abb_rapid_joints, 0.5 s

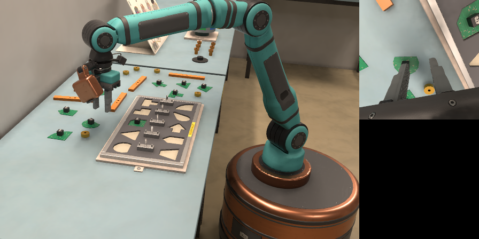R joints -34 24 73 0 83 -33, 754 463 66, -1 -1 -100, -92 39 1, 34. Camera 462 1683 647, 4 -90 -44, -100 -7 6
MoveAbsJ [-33.7,23.9,72.9,0.0,83.5,-33.1], vmax, fine, tool0;
g_MoveTo 34.0;

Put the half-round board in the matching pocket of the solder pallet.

MoveAbsJ [-32.6,27.1,70.2,-0.4,82.5,-22.9], vmax, fine, tool0;
